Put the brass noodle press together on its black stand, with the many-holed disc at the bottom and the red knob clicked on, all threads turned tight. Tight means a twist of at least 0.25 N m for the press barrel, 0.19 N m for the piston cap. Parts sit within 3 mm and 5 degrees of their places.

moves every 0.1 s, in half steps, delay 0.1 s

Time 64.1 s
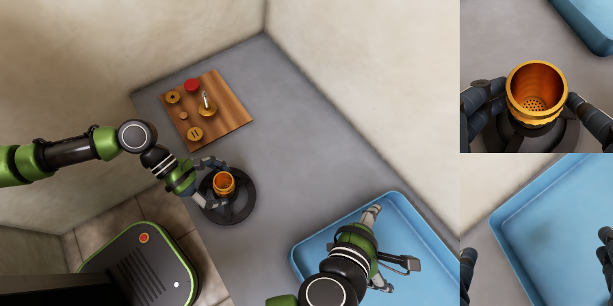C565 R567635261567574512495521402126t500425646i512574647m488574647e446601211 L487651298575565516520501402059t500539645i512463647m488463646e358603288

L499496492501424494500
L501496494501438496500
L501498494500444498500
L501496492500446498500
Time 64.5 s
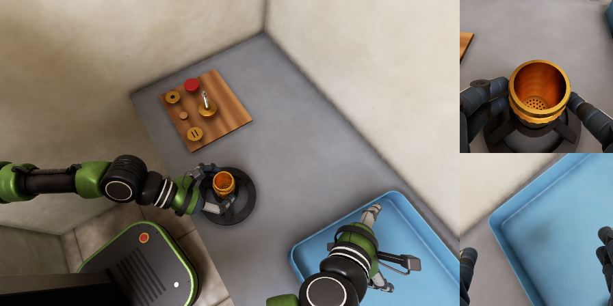C565 R567635261567574512495521402126t500425646i512574647m488574647e446600211 L487651298564564543555501417060t500539645i512462647m488462646e355603286

L503496492500446498500
L503496494500446498500
L503498496500444498500
L500496498500452498500
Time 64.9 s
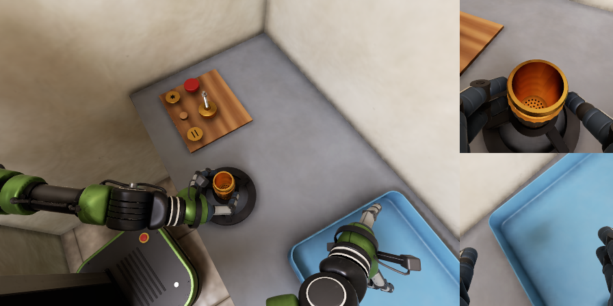C565 R567635261567574512495521402126t500425646i512574647m488574647e446601211 L487651297545563563581501442060t500539645i512462647m488462646e363602284

L500496498500468498500
hold
hold
hold
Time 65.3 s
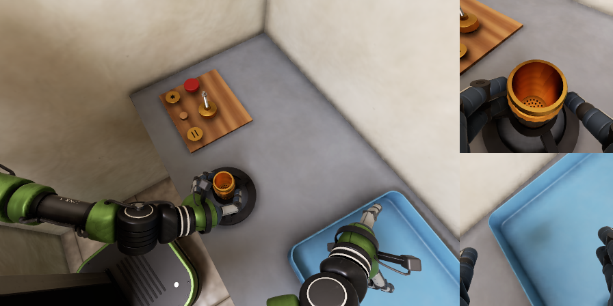C565 R567635261567574512495521402126t500425646i512574647m488574647e446601211 L487651297536563569589500454060t500539645i512462647m488462646e367602283

hold
L498498502500502500500t500495500i500505500m500505500
hold
L498500502500508500500t500495500i500505500m500505500
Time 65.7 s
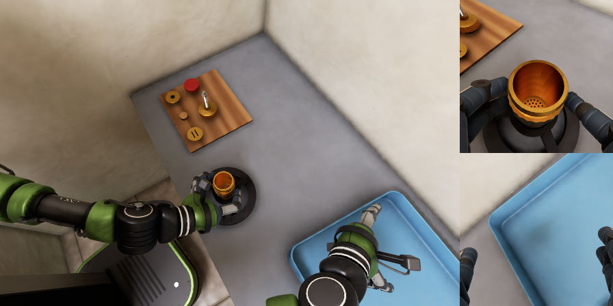C565 R567635261567574512495521402126t500425646i512574647m488574647e446601211 L487651297537563569588500453055t500537645i512464647m488464646e367602283

L496500501500514500500t500493499i500505499m500505499
L494500503500528500500t500479495i500516497m500516497
L494500503500542500500t500468488i500526493m500526493
L493502505500550500500t500471490i500523494m500523494
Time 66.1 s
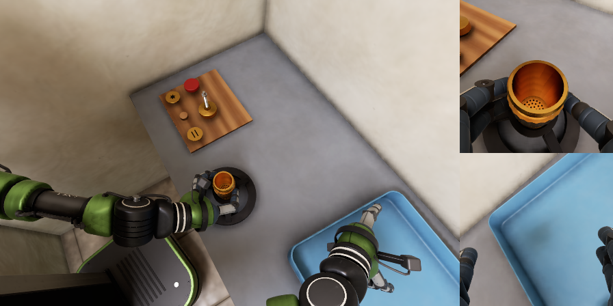C565 R567635261567574512495521402126t500425646i512574647m488574647e446601211 L487651297546563563581501441048t500533645i512467646m488467646e363603285

L491502505500552500500t500475492i500521495m500521495
L491502507500552500500t500479494i500518496m500518496
L491502507498556500500t500482496i500516497m500516498
L493502507498560500500t500483496i500514497m500515497
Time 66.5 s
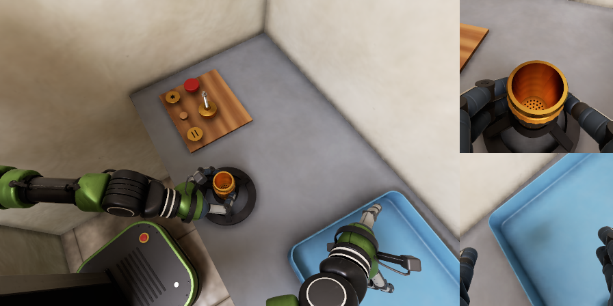C565 R567635261567574512495521402126t500425646i512574647m488574647e446601211 L487651298561563548562501421048t500533645i512468646m488467646e357603286

L493500507498564498500t500483497m500513498
L495500505500564498500t500484497i500512498m500512498
L495502507500576500500t500485497i500511498
L497502510500596500500m500511498
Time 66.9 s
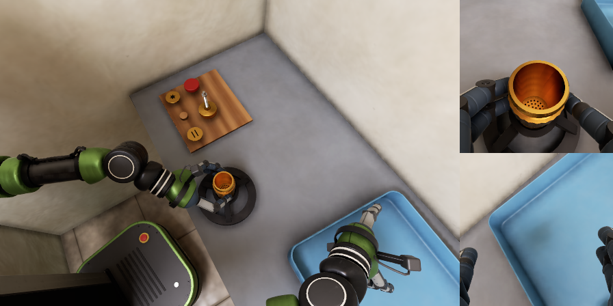C565 R567635261567574512495521402126t500425646i512574647m488574647e446601211 L487651298574563523529500404049t500534645i512468646m488468646e355603287

L498502512498616500500
L500502512498624500500t500486497i500510498
L502502512500626502500
L503500510500612502500
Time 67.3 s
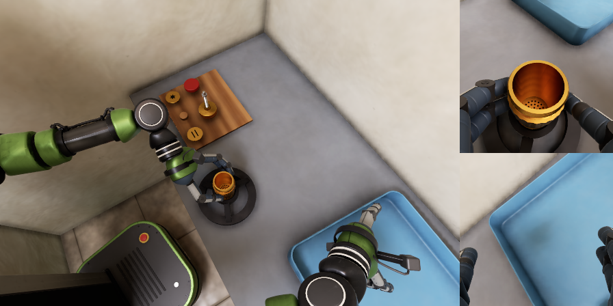C565 R567635261567574512495521402126t500425646i512574647m488574647e446600211 L487651299573562472464501407049t500534645i512468646m488467646e371601295

L503500508499596504500
L501500504499574504500t500484497i500512498m500512498
L498498502501546504500
hold
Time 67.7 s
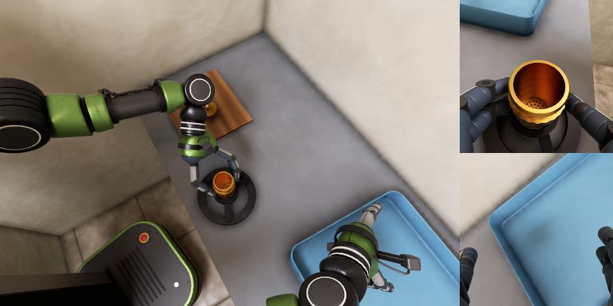C565 R567635261567574512495521402126t500425646i512574647m488574647e446601211 L487651299548562438421500439049t500534645i512468646m488468646e399587309

hold
hold
hold
Lt500491498i500507499m500507499
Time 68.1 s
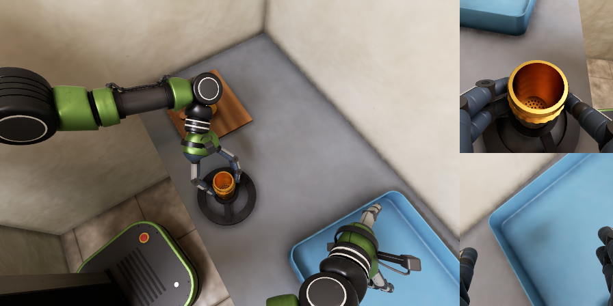C565 R567635261567574512495521402126t500425646i512574647m488574647e446601211 L487651299544563436418500443049t500533645i512468647m488467646e404583311

L496500499500498500500t500499500i500502500m500502500
L496500499500486500500t500502500i500499500m500499500
L494500497500470500500t500503500i500498500m500498500
L493500495500442500500t500503500i500497500m500497500
L491498491500420500500t500503500i500497500m500497500
